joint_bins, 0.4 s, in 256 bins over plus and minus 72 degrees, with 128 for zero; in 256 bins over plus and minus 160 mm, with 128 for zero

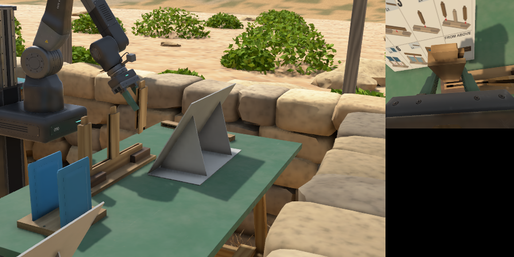R joints -12 25 122 36 -5 -20, 457 19 213, 60 8 -80, -4 -99 -12, 45. Torso joints 529. Base. Camera 1304 -1474 615, -38 88 -27, 91 41 4

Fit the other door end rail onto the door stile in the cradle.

110 137 137 138 100 126 80 128 128 128 128
